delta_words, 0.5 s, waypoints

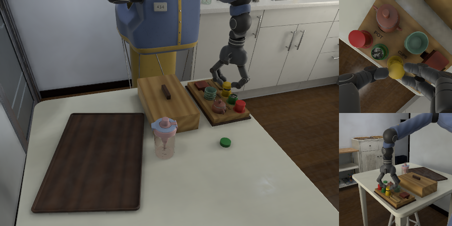R 268 555 902, 1 100 0, -81 0 59, 29, tips 0 -26 158, 15 26 160, -15 24 160. Camera 636, 2 62 78, 100 -3 0

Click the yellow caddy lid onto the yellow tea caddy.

R right 2 down 14 near 1 close 15t500510495i500490495m500491496
